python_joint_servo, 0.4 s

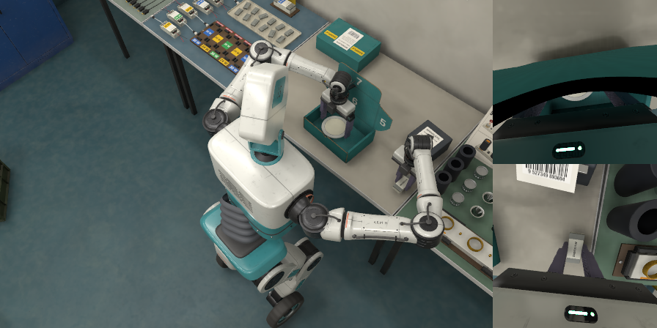R joints 102 53 -102 100 -83 86 -134, 470 -273 24, 0 0 -100, 1 -100 0, 33. L joints 101 23 -100 92 -80 84 -112, 471 74 29, 0 0 -100, 1 -100 0, 118. Torso joints 260. Base. Camera -377 -614 1556, 27 44 -86, 77 -63 -9
right.servo_j([1.774, 0.926, -1.782, 1.751, -1.457, 1.499, -2.342])
right.gripper.move(0.033)
left.servo_j([1.758, 0.398, -1.746, 1.600, -1.395, 1.464, -1.955])
left.gripper.move(0.118)
torso.move(0.260)
base.move(0.000, 0.000, 0.000)

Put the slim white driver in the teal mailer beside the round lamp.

right.servo_j([1.910, 0.819, -1.724, 1.722, -1.327, 1.631, -2.257])
right.gripper.move(0.030)
left.servo_j([1.884, 0.448, -1.674, 1.594, -1.287, 1.603, -1.952])
